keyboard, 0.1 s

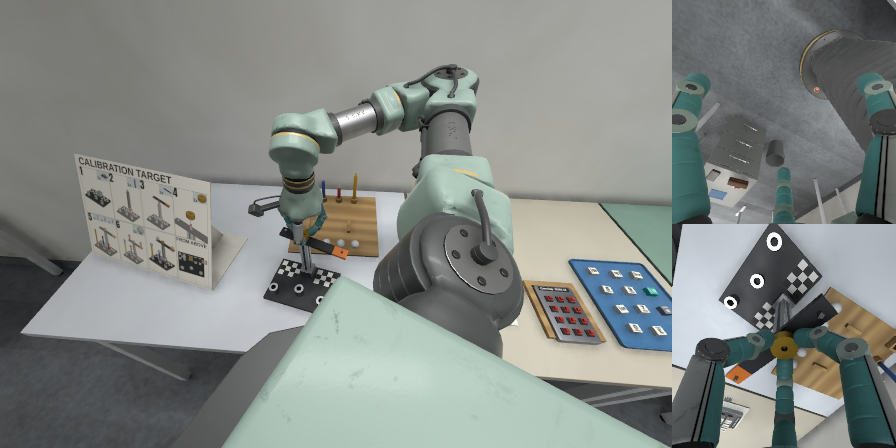R -75 458 377, -4 100 1, 7 -1 100, 22, tips 0 -19 146, 18 9 146, -16 10 146. L -429 218 -140, 0 100 0, 52 0 86, 142, tips 0 82 147, 71 -41 147, -71 -41 147. Base. Head -59 48. Camera 648, 0 75 66, 100 0 0

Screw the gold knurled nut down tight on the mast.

R> e12 x15
